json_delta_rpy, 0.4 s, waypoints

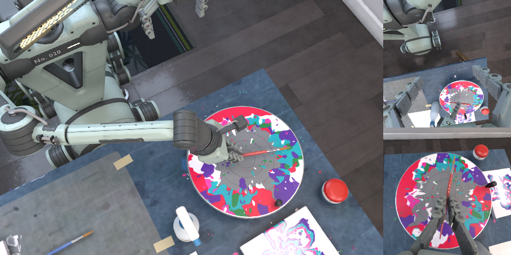R 601 281 120, 17 47 -86, 94 -34 0, 5. L 298 278 281, 0 0 -100, 0 100 0, 116. Camera 791 56 988, -33 17 -93, 47 88 0

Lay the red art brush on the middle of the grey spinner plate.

{"right": {"position": {"x": 1.5, "y": 0.1, "z": -19.9}, "rotation": {"roll": -0.1, "pitch": 0.2, "yaw": 0.3}, "grip": 0.03}, "left": {"position": {"x": 0.0, "y": -0.2, "z": 0.0}}}
